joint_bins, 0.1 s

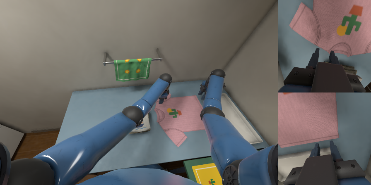R joints 27 47 52 0 -98 -124, 619 -496 83, 0 0 -100, 99 12 0, 36. L joints -37 51 42 0 -94 -46, 579 -161 83, 0 0 -100, -99 -12 0, 36. Torso joints 655. Base. Head 0 52. Camera 105 0 775, 62 0 -78, 0 -100 0

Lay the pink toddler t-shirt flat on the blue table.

128 127 129 128 128 128 97 128 127 128 128 129 128 98 121 128 128 128 128 128
